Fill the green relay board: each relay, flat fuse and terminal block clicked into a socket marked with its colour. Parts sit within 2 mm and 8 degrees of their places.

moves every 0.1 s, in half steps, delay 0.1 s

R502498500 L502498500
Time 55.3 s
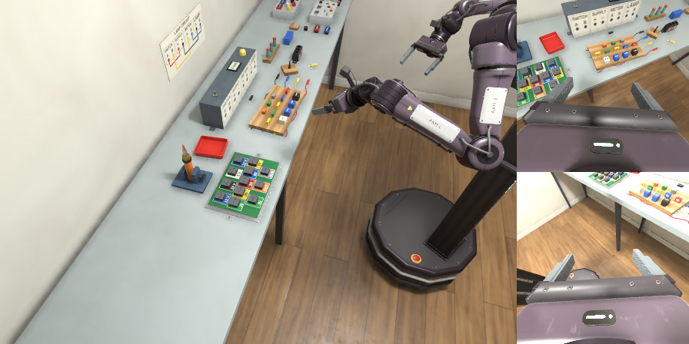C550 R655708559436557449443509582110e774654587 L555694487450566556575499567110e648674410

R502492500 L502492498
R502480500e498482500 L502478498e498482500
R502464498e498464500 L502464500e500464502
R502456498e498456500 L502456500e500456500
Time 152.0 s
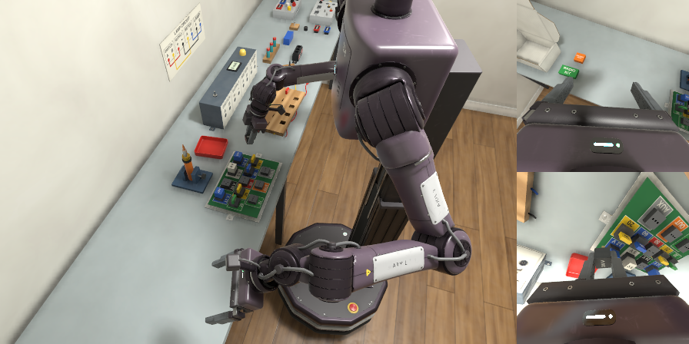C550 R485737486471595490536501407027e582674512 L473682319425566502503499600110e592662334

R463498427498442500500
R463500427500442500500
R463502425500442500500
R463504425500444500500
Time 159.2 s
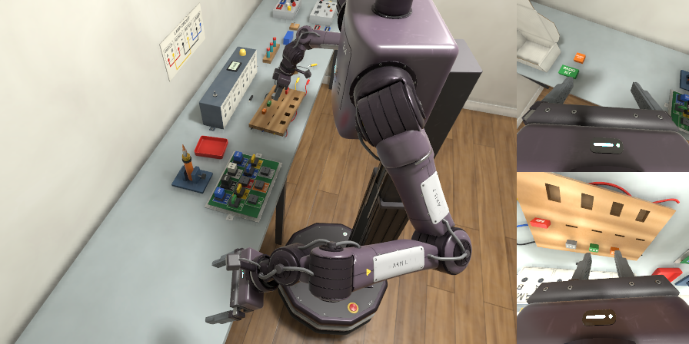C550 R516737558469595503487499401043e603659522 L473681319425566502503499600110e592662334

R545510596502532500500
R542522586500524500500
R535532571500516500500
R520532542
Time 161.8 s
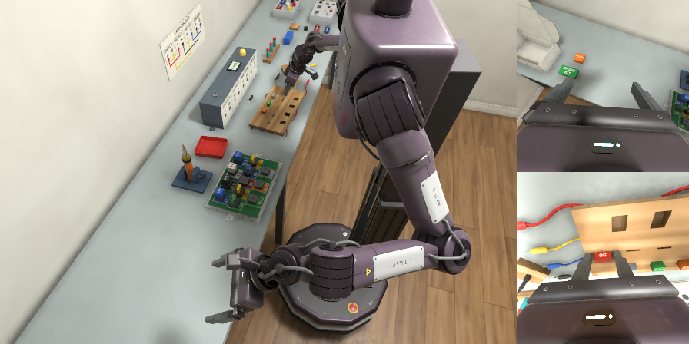C550 R529754585472595512460500408043e597660526 L473681320425566502503500600110e592662334

R502498498500500500474
hold
hold
hold
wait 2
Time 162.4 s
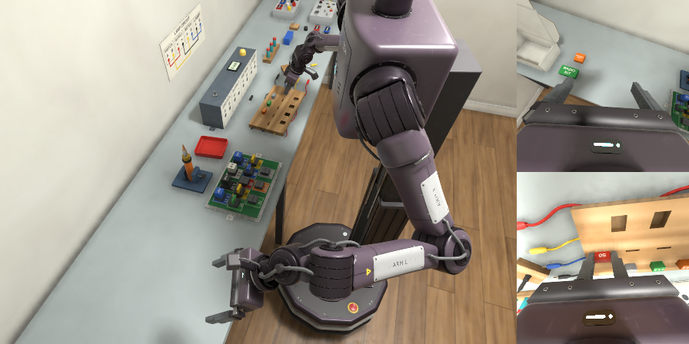C550 R529754584472595512460500408028e597660525 L473681320425566502503500600110e592662334

hold
hold
R502480500
R500458496
R494438475
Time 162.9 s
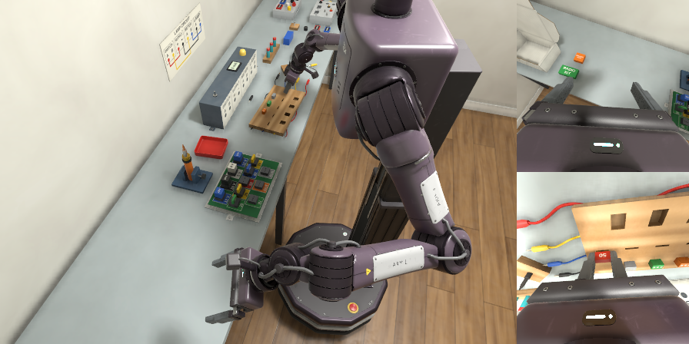C550 R529751584472595512460500408028e598660525 L473681320425566502503500600110e592662334

R485430449
R477444424
R469464407500498500500e518516460
R466482399
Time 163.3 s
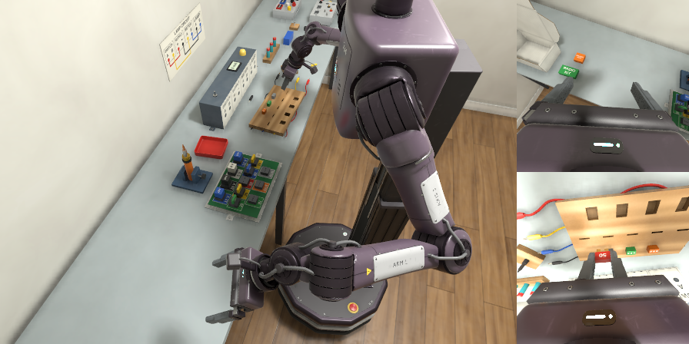C550 R524738572472595512460500408028e604659521 L473681320425566502503500600110e592662334

R464492397
R466498397500498500500
R466500399
R466500399498498500500
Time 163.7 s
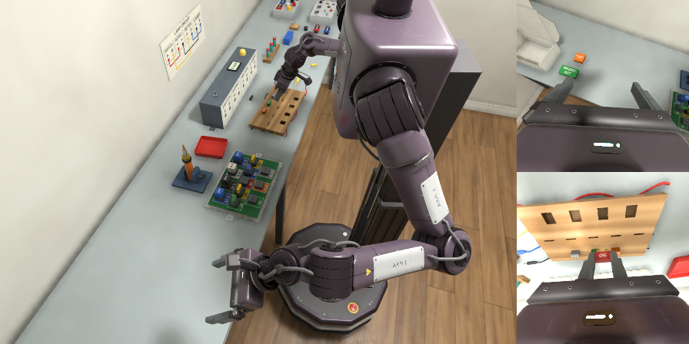C550 R516737549472595512462501408028e606663512 L473682319425566502503499600110e592662334

R466498397498496502500
R466500397
R466500399500498500500
R466500399500498500500
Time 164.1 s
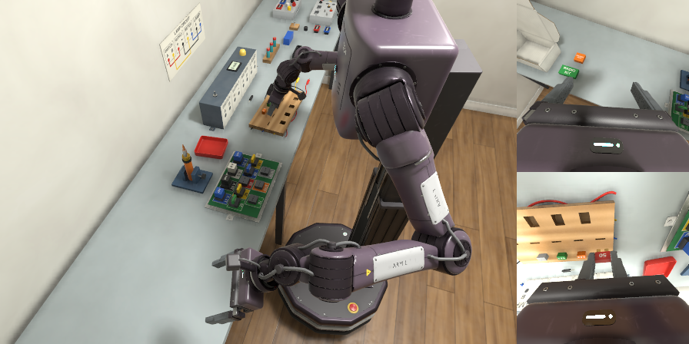C550 R508737526472595511463500407028e606666505 L473682319425566502503499600110e592662334

R466500399
R464498399498498502500e476504526
R466498399
R466500401500496500500
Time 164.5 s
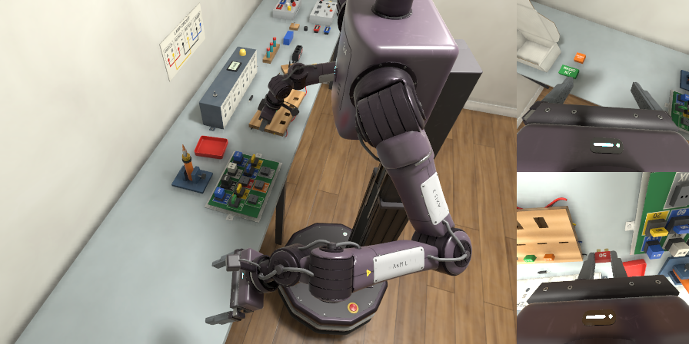C550 R499736503471595511464500407028e603667508 L473682319425566502503499600110e592662334

R466500399
R468500399
R468500399498498500500
R468502399
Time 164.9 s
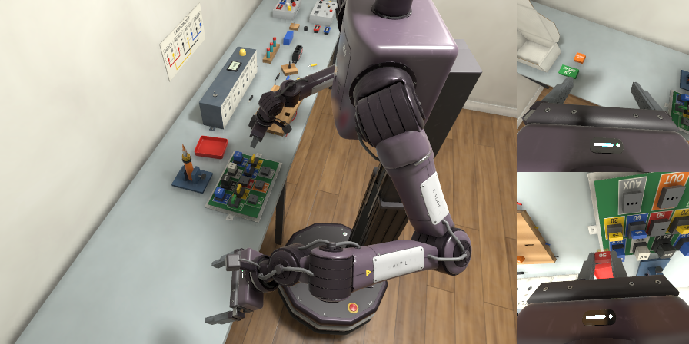C550 R491737481471595511466500406028e589670515 L473682319425566502503499600110e592662334

R470506396498498500500
R470514400
R471524410500498500500
R482532439
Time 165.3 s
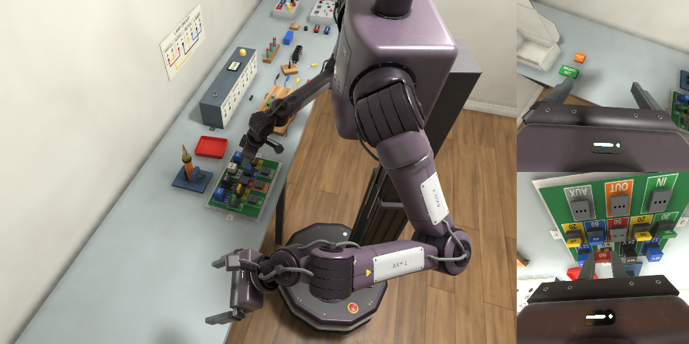C550 R484739458471595510467500406028e570675512 L473682319425566502503499600110e592662334

R493536471
R499530490
R502518500
R504508502
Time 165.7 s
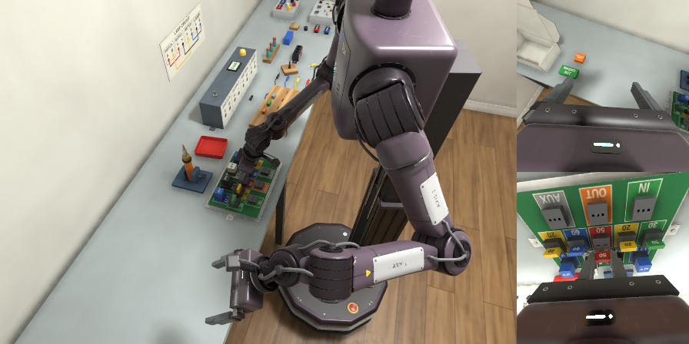C550 R481746452471595510467500406028e562677507 L473682319425566502503499600110e592662334

R502502502
hold
hold
hold
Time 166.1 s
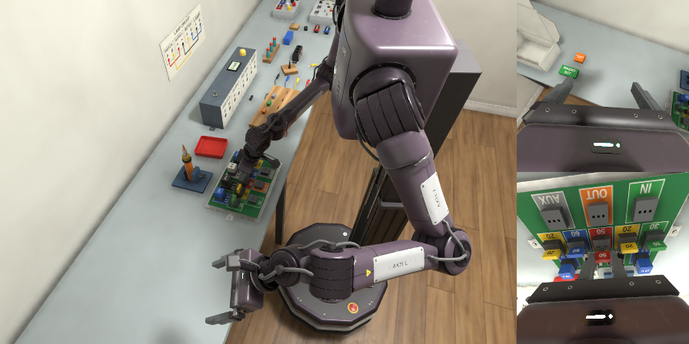C550 R481747452471595510467500406028e562677507 L473682319425566502503499600110e592662334

hold
R504498504
hold
R504500504
hold
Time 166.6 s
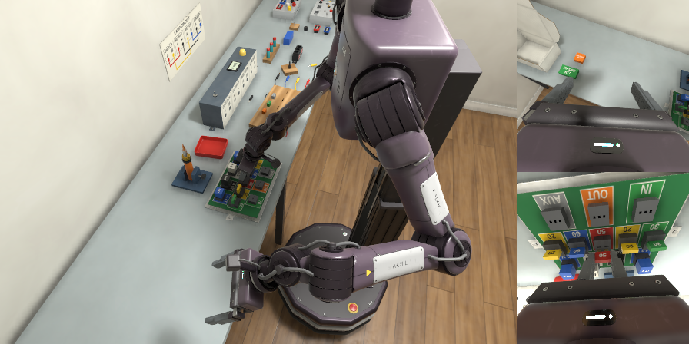C550 R482747452471595510467500406028e562677507 L473682319425566502503499600110e592662334

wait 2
R502500500
R502502498
R502504500
R502508502
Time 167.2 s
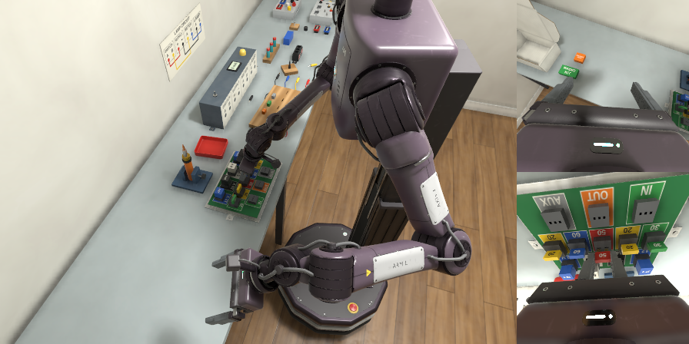C550 R482747452471595510467500406028e562677507 L473682319425566502503499600110e592662334

R502516502
R502524502
R502530504e492500501
R502532504498498500500
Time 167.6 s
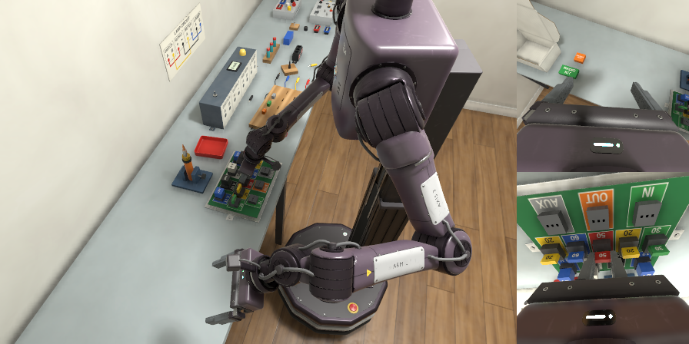C550 R482750452471595510467500406028e562677507 L473681319425566502503499600110e592662334

R502532504
R502524504500500498500
R502514504
R502502504
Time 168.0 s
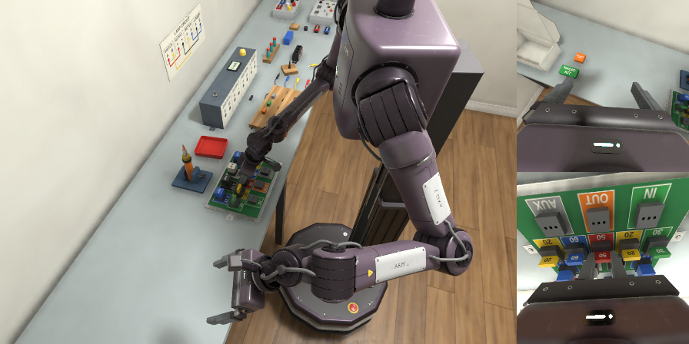C550 R482751452470595510468499405028e561677507 L474681319425566502503499600110e592662334

R502498502
R502496502
hold
hold
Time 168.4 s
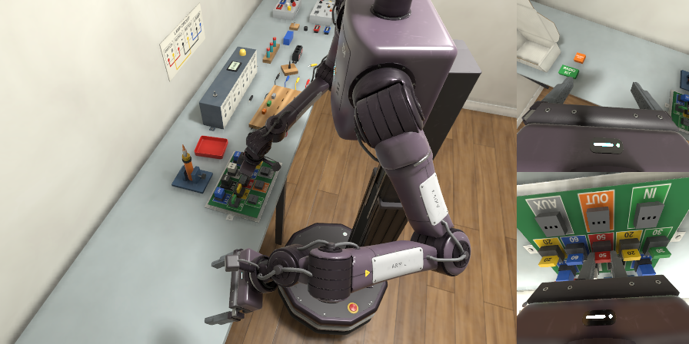C550 R482751452471595509468499405028e562677507 L472682319425566502503499600110e592662334

hold
hold
R502498502500500500511
hold
R502500502
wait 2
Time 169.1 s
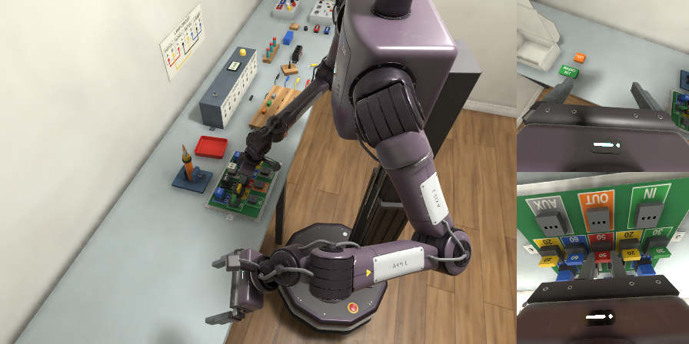C550 R482751452471595509468499405032e562677507 L473682319425566502503499600110e592662334

hold
R502498502
R502494502
R502478502
R503462508
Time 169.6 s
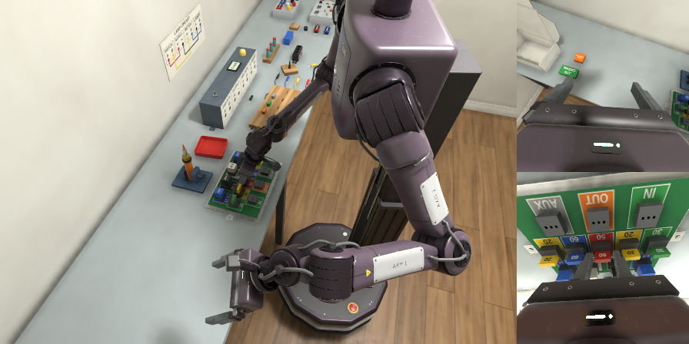C550 R482751452471595509468500405039e562677507 L473682319425566502503499600110e592662334

R507448529
R513444555
R518458581500502500500
R520478599500504500500
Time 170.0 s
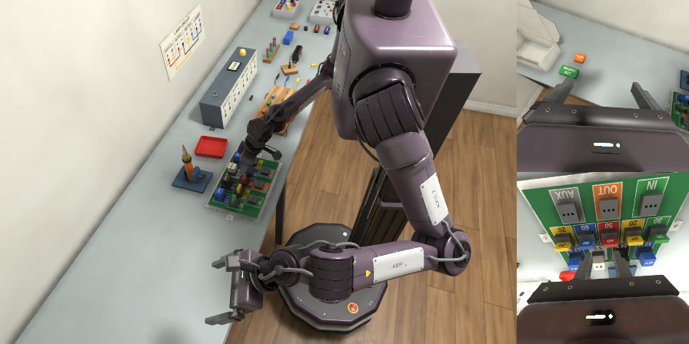C550 R483740458471595509468499405039e568676511 L473682319425566502503499600110e592662334

R520490607
R520496605500502500500
R520500605
R520500605500504500500e554492477
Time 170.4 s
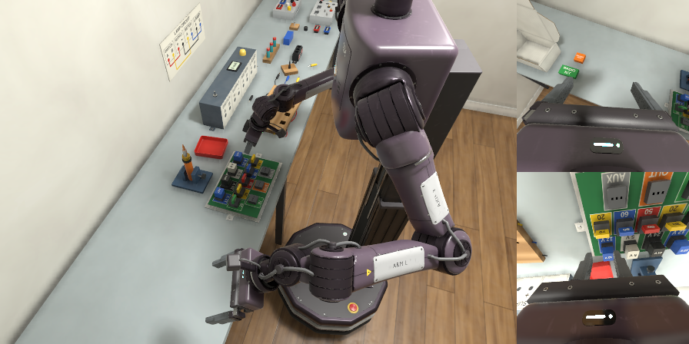C550 R488737480472595509466499406039e585673511 L473682319425566502503499600110e592662334

R520498607e541494472
R521500609502504500500e531500463
R522500608e518504460
R522500606500504500500e503508468
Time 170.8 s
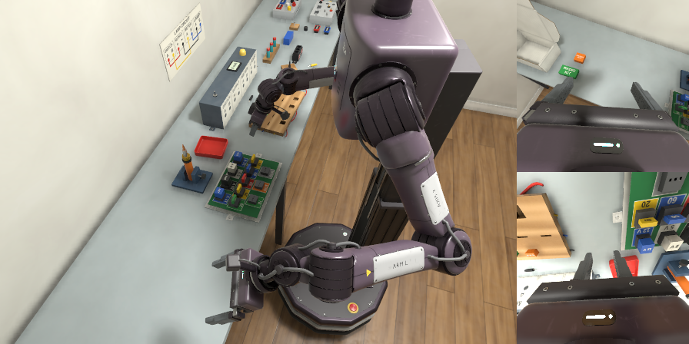C550 R492737504472595510464499407039e595672504 L473682319425566502503499600110e592662334

R522500606500504500500
R522500606
R520504605502502498500
R520512603500504498500
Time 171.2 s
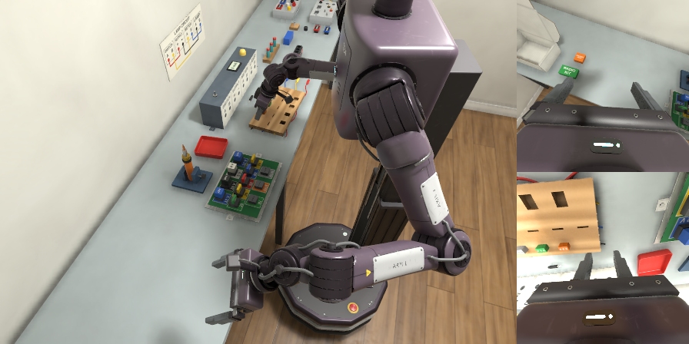C550 R497737527472595511462499407039e594674498 L473682319425566502503499600110e592662334

R519522593
R515530577
R510530545
R506524518
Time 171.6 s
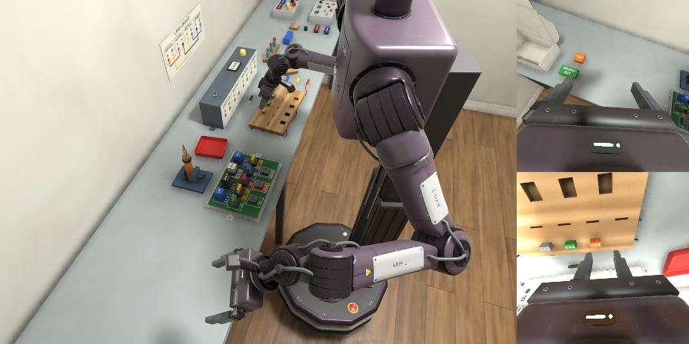C550 R501742547473596511461499408039e590674504 L473682319425566502503499600110e592662334

R502514502
hold
hold
hold
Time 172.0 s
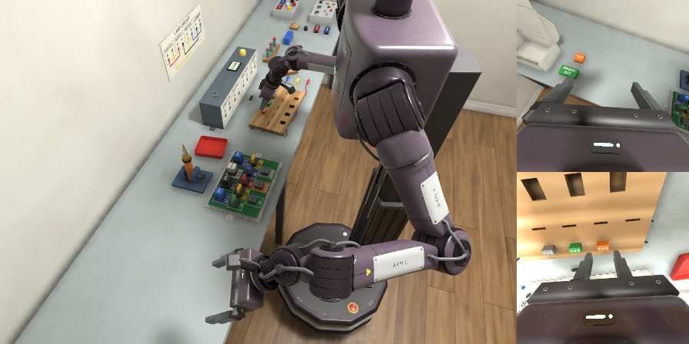C550 R502746549473596511461500408039e590674506 L473682319425566502503499600110e592662334

hold
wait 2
R500500498
hold
hold
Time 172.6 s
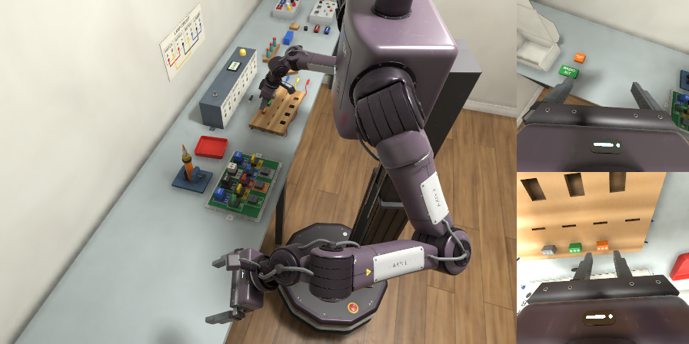C550 R501746549473596511461500408039e590674506 L473682319425566502503499600110e592662334

hold
R504510500
R504522502
R504528502
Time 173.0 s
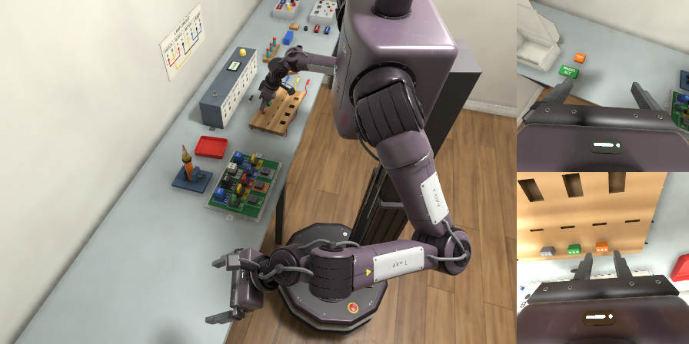C550 R502748549473596511461500408039e590674506 L473682319425566502503499600110e592662334

R502530500
R502524500502502502500
R502512500
R502504500500500500500
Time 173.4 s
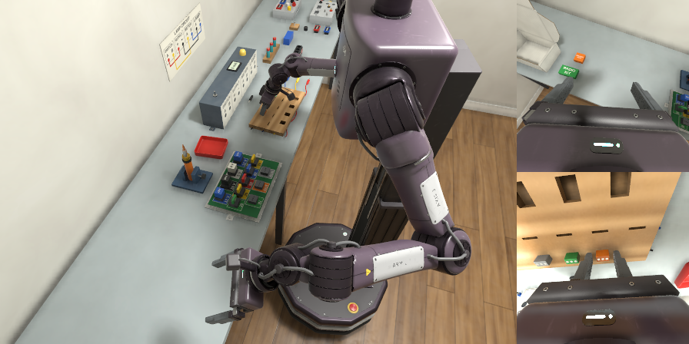C550 R502754549473596512460500408039e591673507 L473682319425566502503499600110e592662334

hold
hold
R502500502500500500473
hold
R502498500
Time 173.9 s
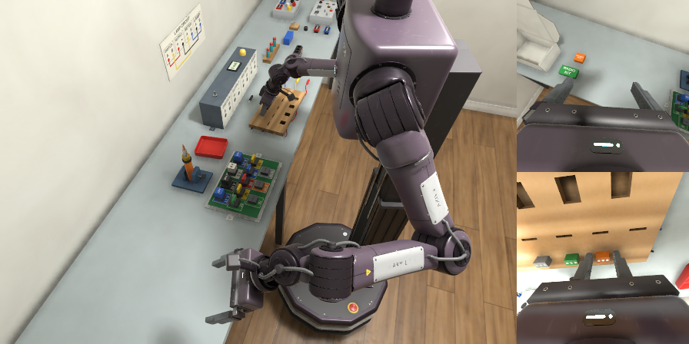C550 R502754549473596512460500408039e590673507 L473682319425566502503499600110e592662334

hold
hold
hold
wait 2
R502480500
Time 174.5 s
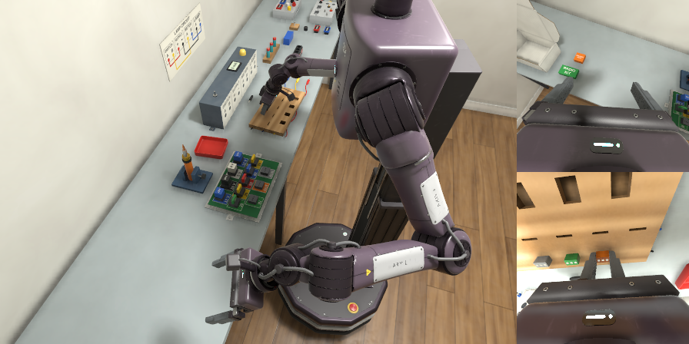C550 R502754549473596512460500408023e590673507 L473682319425566502503499600110e592662334

R502460496
R499442474
R499434446500498500500
R498446422
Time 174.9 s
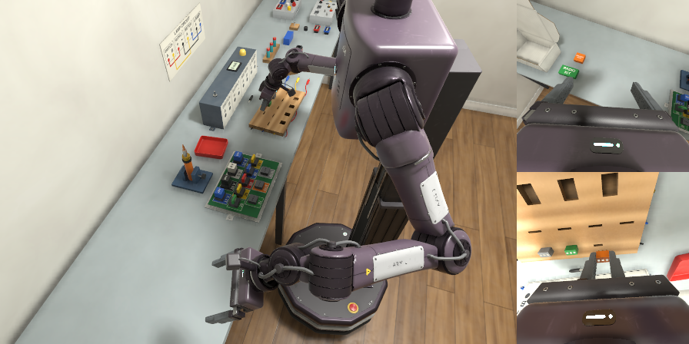C550 R501744545473596512460500408023e592674504 L473681320425566502503500600110e592662334

R499466404500498500500
R496484396
R496494396498498500500
R496498396498496500500
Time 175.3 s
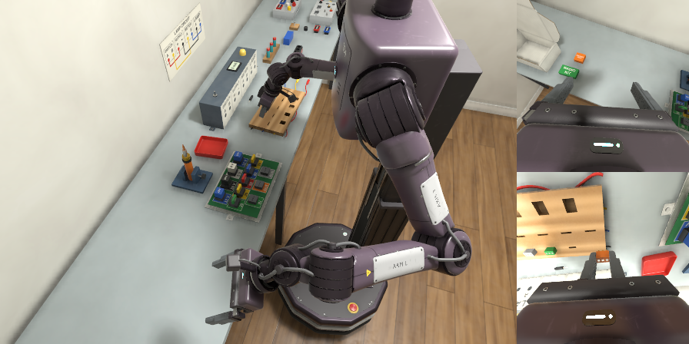C550 R500737523473596512461500408023e597673497 L473682319425566502503499600110e592662334

R496500396
R498500396500498502500
R498500396500496502500
R498500394
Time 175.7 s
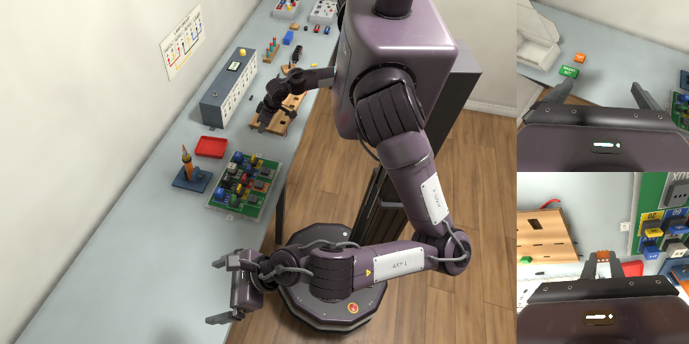C550 R499737500473595511463500407023e602669503 L473682319425566502503499600110e592662334

R498500392498498500500e445500560
R498500394e428506547
R498500394498496500500
R500504392
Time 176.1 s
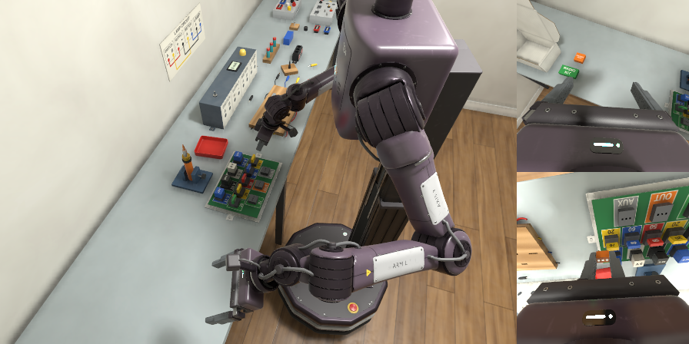C550 R497737476472595511465500406023e590669517 L473682319425566502503499600110e592662334

R500508394500496498500
R500516398
R501524405
R502532438498498500500
